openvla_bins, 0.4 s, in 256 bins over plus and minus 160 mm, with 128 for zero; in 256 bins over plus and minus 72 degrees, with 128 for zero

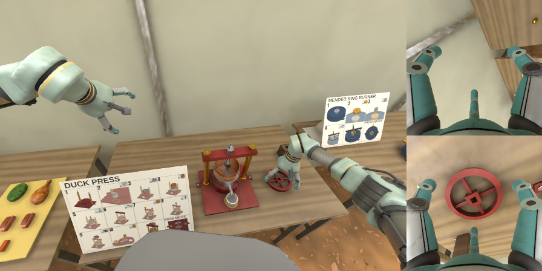R 385 204 794, 0 72 69, -69 -50 52, 142, tips 0 -81 147, 70 40 146, -70 40 146. L -293 -87 517, -11 8 99, 15 99 -6, 130, tips 0 74 147, 63 -36 147, -63 -36 147. Base. Head 6 44. Camera 739, 0 -72 -69

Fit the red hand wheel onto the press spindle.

128 136 136 128 128 128 255 128 128 128 128 128 128 128 128 128 128 128 128 128 128 128 235 128 128 128 128 128 128 128 128 128 128 128 128 128 128
